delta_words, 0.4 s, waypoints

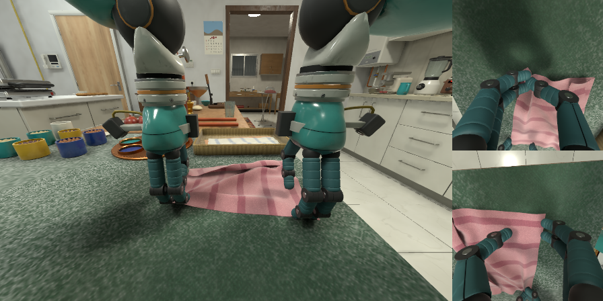R 115 159 200, 1 100 1, 0 1 -100, 45, tips 0 -33 142, 12 29 148, -12 29 148. L -80 165 211, 1 100 0, 0 0 100, 0, tips 0 5 141, 12 -3 143, -12 -2 144. Base. Head 0 22. Camera 181, 0 38 93, 100 0 0

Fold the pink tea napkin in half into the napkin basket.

R away 2 open 3t500500502i500503499m500503499 L down 1 tipaway 0t500479487i500516491m500520489 E501499
